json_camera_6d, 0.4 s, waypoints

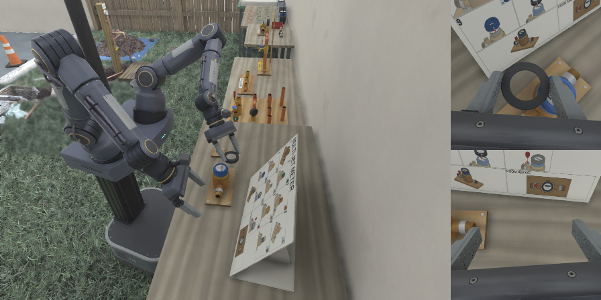R -82 145 805, 62 60 50, -3 66 -75, 110. L 21 18 1007, 42 91 5, -80 40 -44, 58. Base. Camera 1673, -1 -76 -66
{"right": {"position": [-0.082, 0.145, 0.805], "rotation": [0.781, -0.453, -0.429, -0.034, 0.656, -0.754], "gripper": 0.110}, "left": {"position": [0.021, 0.018, 1.007], "rotation": [0.423, -0.142, -0.895, -0.805, 0.396, -0.442], "gripper": 0.058}, "base": [0.000, 0.000, 0.000]}

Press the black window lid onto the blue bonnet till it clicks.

{"right": {"position": [-0.081, 0.145, 0.805], "rotation": [0.781, -0.454, -0.429, -0.033, 0.656, -0.754], "gripper": 0.110}, "left": {"position": [-0.021, 0.047, 0.995], "rotation": [0.388, -0.123, -0.914, -0.838, 0.365, -0.405], "gripper": 0.046}, "base": [0.000, 0.000, 0.000]}
